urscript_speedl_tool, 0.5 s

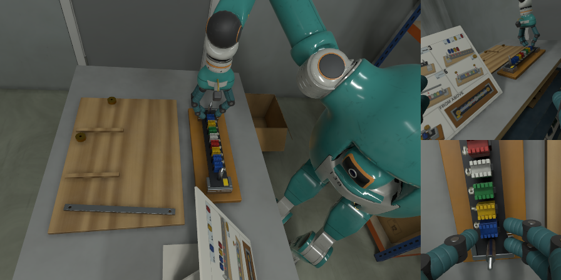R 78 510 508, 4 100 -3, -100 3 -6, 26, tips 0 -22 146, 12 21 147, -12 21 147. L 387 370 24, -79 20 58, 61 28 74, 126, tips 0 75 145, 12 -74 147, -12 -74 147. Base. Camera 1439, 12 78 62, 99 -15 0

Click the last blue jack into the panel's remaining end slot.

speedl(in_tool([0.000, 0.043, 0.002, -0.23, -0.06, 0.00]), a=5) # right
rq_move(200) # right
set_thumb([0.000, -0.002, 0.000]) # right
set_index([0.000, 0.000, 0.000]) # right
set_middle([0.000, 0.000, 0.000]) # right
speedl(in_tool([0.000, 0.000, 0.000, 0.00, 0.00, 0.00]), a=5) # left
rq_move(0) # left
set_thumb([0.000, 0.000, 0.000]) # left
set_index([0.000, 0.000, 0.000]) # left
set_middle([0.000, 0.000, 0.000]) # left
set_base([0.000, 0.000, 0.000])
